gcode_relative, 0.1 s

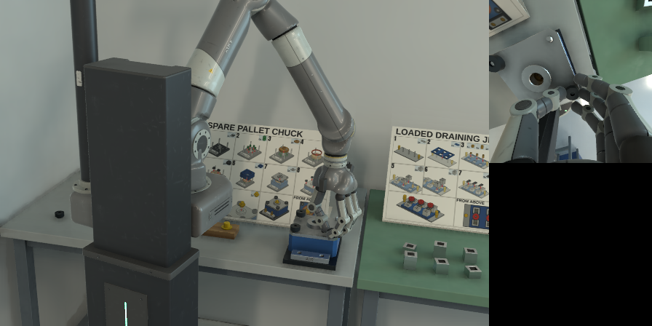R 366 -283 848, 0 -3 -100, -20 -98 3, 21, tips 0 -20 175, 30 14 176, 0 25 179, -30 13 176. Base. Camera -1125 -732 1575, 85 41 -34, 44 -90 3

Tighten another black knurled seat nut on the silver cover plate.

G91 G1 X0.3 Y-0.2 Z0.1 A0.0 B0.0 C-12.1 S6.6
M100 (thumb) 0.0 -1.1 0.5
M100 (index) 0.0 0.9 0.5
M100 (ring) 0.0 1.0 1.0
